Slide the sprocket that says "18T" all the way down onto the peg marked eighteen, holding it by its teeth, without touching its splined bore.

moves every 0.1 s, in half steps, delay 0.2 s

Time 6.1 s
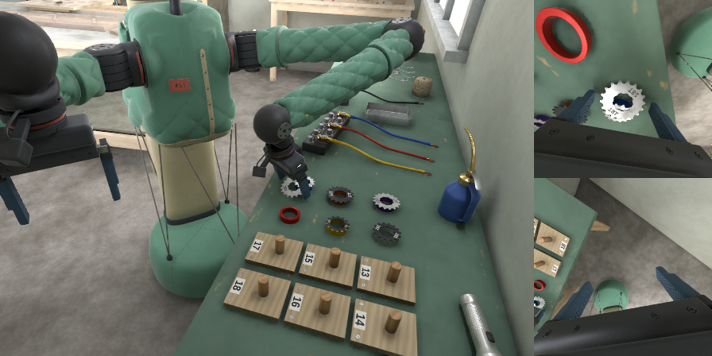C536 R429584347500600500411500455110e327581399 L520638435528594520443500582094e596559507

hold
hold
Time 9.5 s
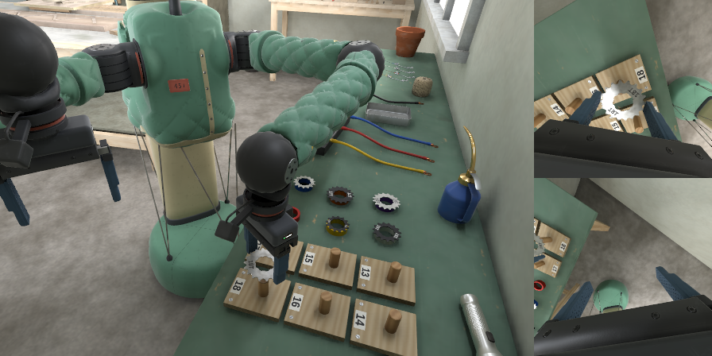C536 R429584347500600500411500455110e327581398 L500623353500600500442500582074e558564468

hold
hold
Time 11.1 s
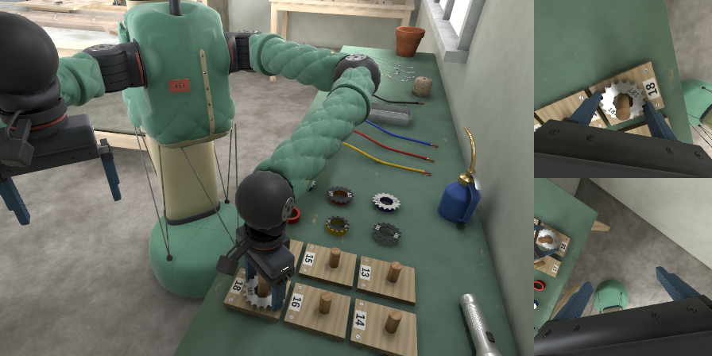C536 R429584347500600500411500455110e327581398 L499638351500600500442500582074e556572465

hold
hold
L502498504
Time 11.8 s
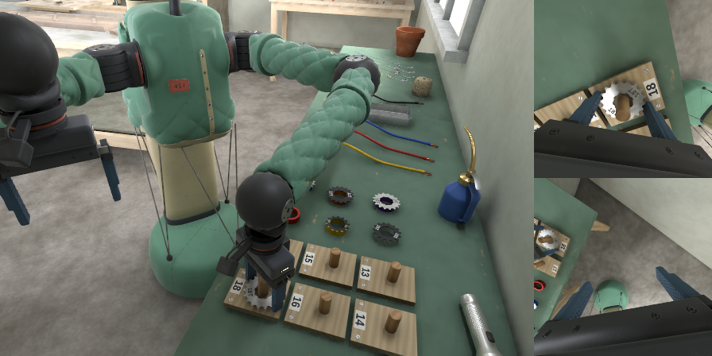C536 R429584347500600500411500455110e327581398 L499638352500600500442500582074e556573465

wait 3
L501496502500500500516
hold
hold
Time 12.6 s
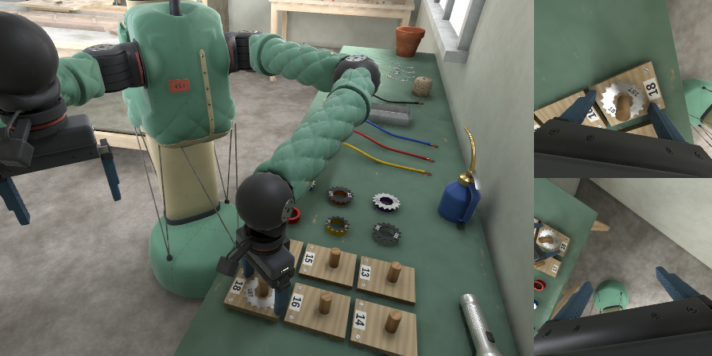C536 R429584347500600500411500455110e327581398 L499638351500600500442500582090e556573465

L501484502
L501470502
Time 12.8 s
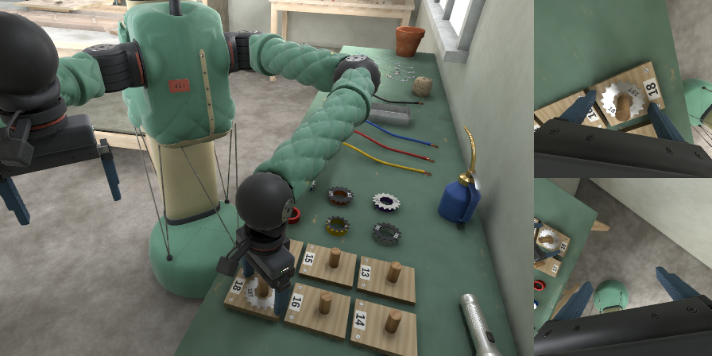C536 R429584347500600500411500455110e327581398 L499638352500600500442500582090e556573465

L499446503
L501426502e479476490
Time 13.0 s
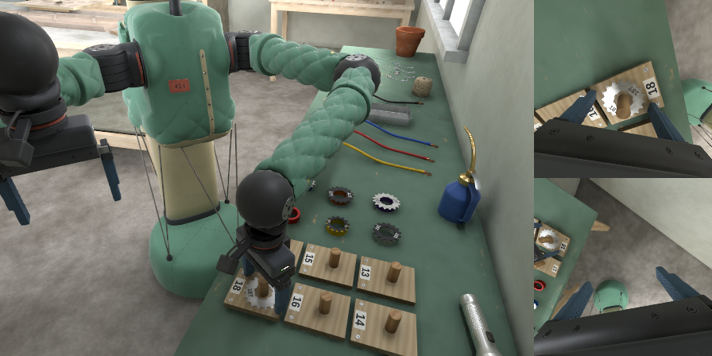C536 R429584347500600500411500455110e327581398 L499637351500600500442500582090e556572465

L501412502e478468491
L500410504e478470491
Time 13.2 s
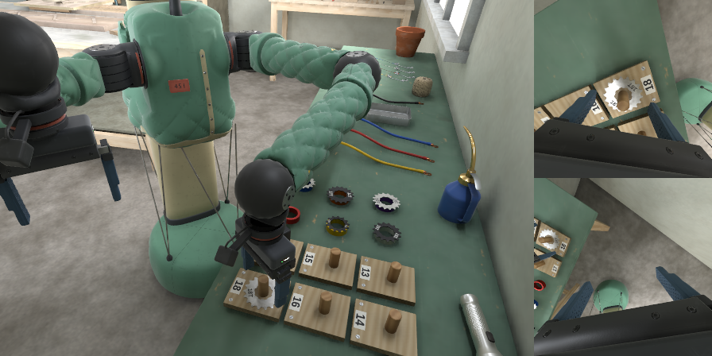C536 R429584347500600500411500455110e327581398 L499630351500600500442500582090e556570466

L499424503e478480491
L501444502e477488490
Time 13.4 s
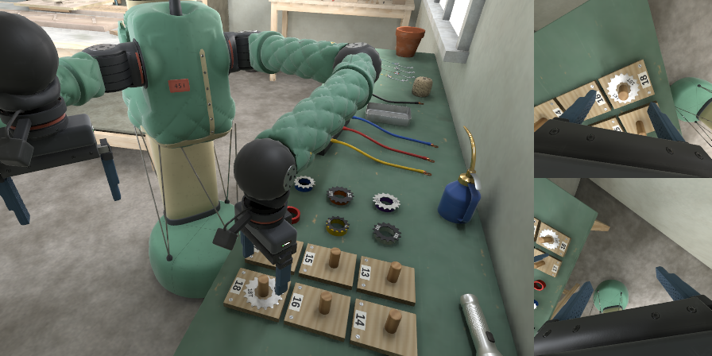C536 R429584347500600500411500455110e327581398 L499619351500600500442500582090e555563466

L501468502e478496489
L502482504
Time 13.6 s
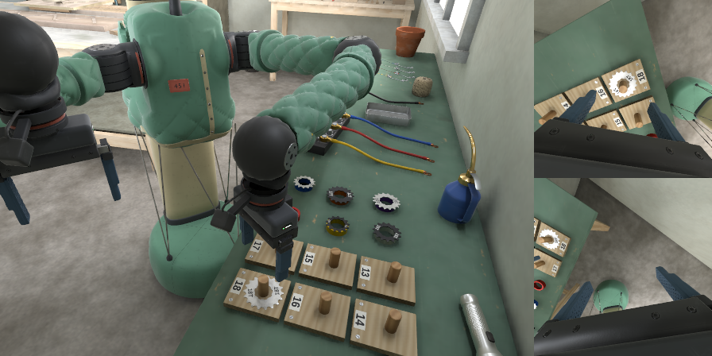C536 R429584347500600500411500455110e327581398 L499613351500600500442500582090e555560466

hold
hold
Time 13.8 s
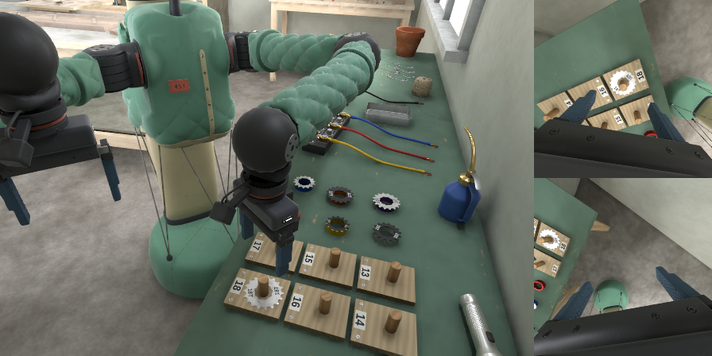C536 R429584347500600500411500455110e327581398 L499612351500600500442500582090e554560466

hold
hold
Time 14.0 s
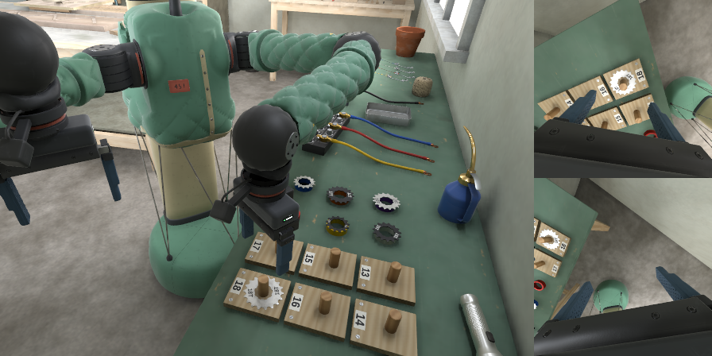C536 R429584347500600500411500455110e327581398 L499611351500600500442500582090e554559467

hold
hold
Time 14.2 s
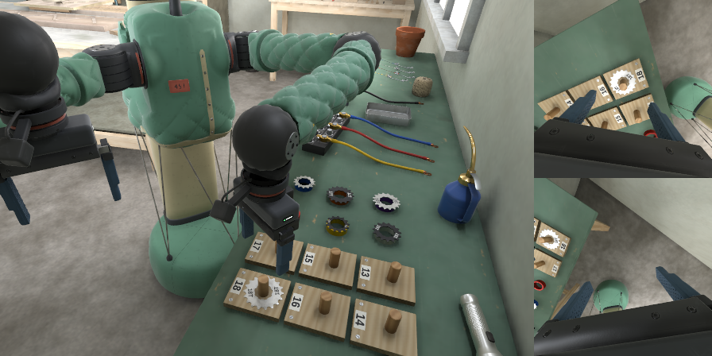C536 R429584347500600500411500455110e327581398 L499611351500600500442500582090e554559467

hold
hold
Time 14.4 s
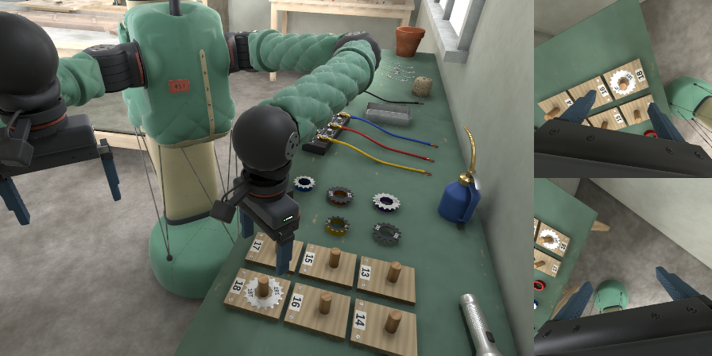C536 R429584347500600500411500455110e327581398 L499611351500600500442500582090e554559467

hold
hold
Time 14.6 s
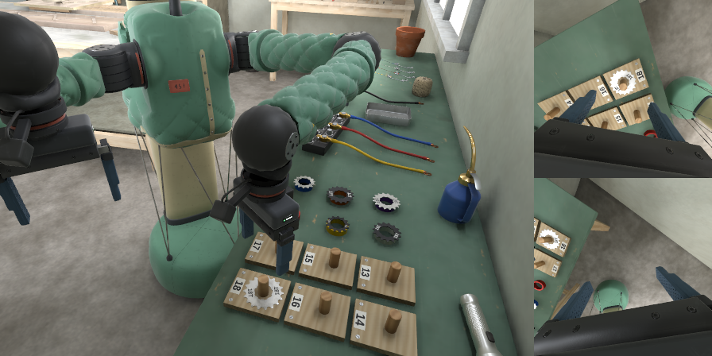C536 R429584347500600500411500455110e327581398 L499611351500600500442500582090e554559467

done
